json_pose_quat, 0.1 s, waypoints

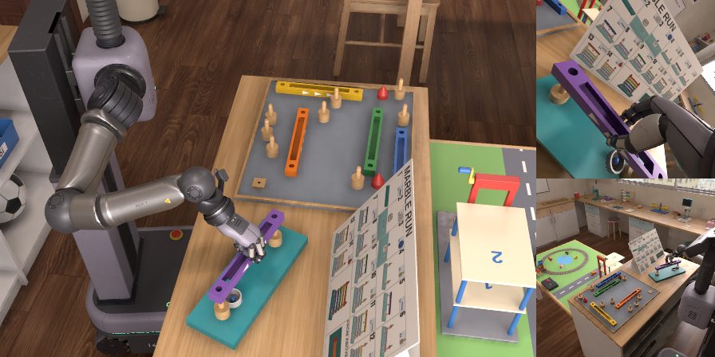R 366 -481 934, -1 3 -100, 88 -48 -3, 25, tips 14 19 106, 18 56 106, 2 55 106, -9 34 56. Base. Camera 422 -1283 1961, -1 70 -71, 100 -3 -3
{"arm": {"position": [0.366, -0.481, 0.934], "rotation": [0.016, -0.859, -0.512, -0.002], "gripper": 0.025, "thumb": [0.014, 0.019, 0.106], "index": [0.018, 0.056, 0.106], "middle": [0.002, 0.055, 0.106], "ring": [-0.009, 0.034, 0.056]}, "base": [0.000, 0.000, 0.000]}

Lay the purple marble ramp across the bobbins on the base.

{"arm": {"position": [0.366, -0.481, 0.930], "rotation": [0.013, -0.860, -0.511, -0.001], "gripper": 0.010, "thumb": [0.014, 0.038, 0.102], "index": [0.018, 0.049, 0.104], "middle": [0.003, 0.045, 0.101], "ring": [-0.009, 0.033, 0.056]}}
